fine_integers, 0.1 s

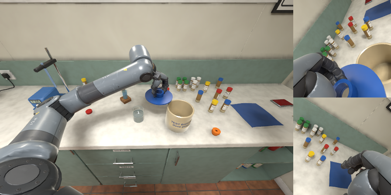R 520 -313 376, 0 0 -100, 100 0 0, 96, tips 17 -13 122, 29 106 123, 6 107 125, -18 107 121. L 582 137 209, -1 0 -100, -89 45 1, 39, tips 16 -17 123, 26 -73 125, 6 -72 125, -14 -43 57. Head 21 39. Camera 130 31 544, 73 28 -62, 36 -93 0
52002,-31262,37626,22205,22212,-12,9600,1684,-1270,12194,2906,10596,12350,560,10699,12461,-1797,10678,12108,58250,13745,20905,16473,-26679,-63,3903,1629,-1690,12332,2587,-7260,12454,560,-7226,12454,-1354,-4266,5658,3691,6746

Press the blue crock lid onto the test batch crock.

51985,-31286,37616,22204,22231,-3,9600,1682,-1267,12195,2905,10593,12350,560,10697,12462,-1797,10676,12109,59594,9506,20289,15801,-27163,92,2448,1941,-4580,11540,2495,-5650,12069,560,-5815,11941,-1343,-4270,5650,3688,6746
